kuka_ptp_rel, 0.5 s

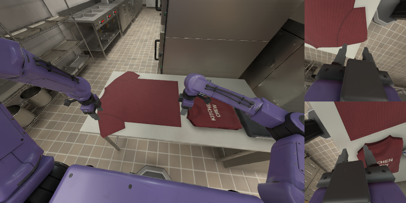R joints 87 41 92 104 -56 -111 16, 486 -127 176, 0 0 -100, 99 -12 0, 50. L joints 160 9 -19 126 7 -38 -88, 387 364 174, 0 0 -100, -98 -19 0, 50. Torso joints 826. Base. Head 8 52. Camera 124 10 685, 61 9 -79, 14 -99 0

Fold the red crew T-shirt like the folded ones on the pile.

R: PTP_REL {A1 -10.27, A2 -1.49, A3 -1.22, A4 -3.43, A5 -13.31, A6 8.52, A7 -11.02}
L: PTP_REL {A1 -14.55, A2 5.51, A3 2.07, A4 -1.22, A5 -8.04, A6 16.37, A7 -7.39}
SET_torso({t1 1.2})
